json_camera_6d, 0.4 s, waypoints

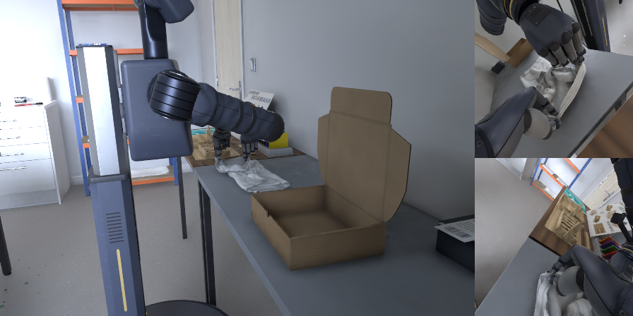R -77 -2 1510, 4 97 25, -18 -24 95, 0, tips 14 45 121, 17 53 123, 7 45 63, -10 43 56, -22 42 51. L 37 -1 1594, 4 97 26, -2 -25 97, 0, tips 15 -39 123, 17 -53 124, 7 -45 63, -10 -43 56, -22 -42 51. Base. Camera 433, -4 -97 -25
{"right": {"position": [-0.077, -0.002, 1.510], "rotation": [-0.982, 0.085, -0.169, -0.185, -0.236, 0.954], "gripper": 0.000, "thumb": [0.014, 0.045, 0.121], "index": [0.017, 0.053, 0.123], "middle": [0.007, 0.045, 0.063], "ring": [-0.010, 0.043, 0.056], "little": [-0.022, 0.042, 0.051]}, "left": {"position": [0.037, -0.001, 1.594], "rotation": [-0.999, 0.040, -0.009, -0.019, -0.255, 0.967], "gripper": 0.000, "thumb": [0.015, -0.039, 0.123], "index": [0.017, -0.053, 0.124], "middle": [0.007, -0.045, 0.063], "ring": [-0.010, -0.043, 0.056], "little": [-0.022, -0.042, 0.051]}, "base": [0.000, 0.000, 0.000]}

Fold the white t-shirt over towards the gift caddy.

{"right": {"position": [-0.077, -0.002, 1.510], "rotation": [-0.982, 0.085, -0.170, -0.185, -0.236, 0.954], "gripper": 0.000, "thumb": [0.019, 0.069, 0.108], "index": [0.022, 0.027, 0.109], "middle": [0.007, 0.045, 0.063], "ring": [-0.010, 0.043, 0.056], "little": [-0.021, 0.042, 0.051]}, "left": {"position": [0.039, 0.001, 1.591], "rotation": [-0.999, 0.040, -0.009, -0.019, -0.255, 0.967], "gripper": 0.005, "thumb": [0.015, -0.029, 0.124], "index": [0.016, -0.066, 0.125], "middle": [0.006, -0.044, 0.072], "ring": [-0.010, -0.041, 0.064], "little": [-0.021, -0.040, 0.055]}, "base": [0.000, 0.000, 0.000]}
